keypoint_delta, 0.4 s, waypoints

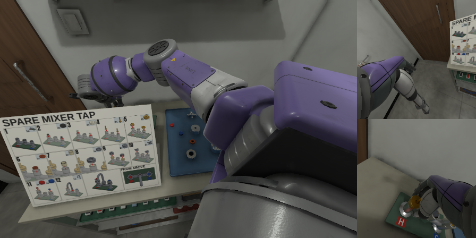R -324 395 485, -1 100 0, 1 0 100, 31, tips 10 24 124, 25 69 125, 6 71 125, -10 40 60. L -423 164 -171, 0 100 0, 86 0 -51, 96, tips 15 12 123, 21 -106 124, 4 -106 125, -13 -107 122. Base. Head -60 43. Camera 484, 0 68 74, 100 0 0

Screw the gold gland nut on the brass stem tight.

R499499500496500518510500482t511536486i497483495m499481493r500501496 L500500500 B500500500 E501500
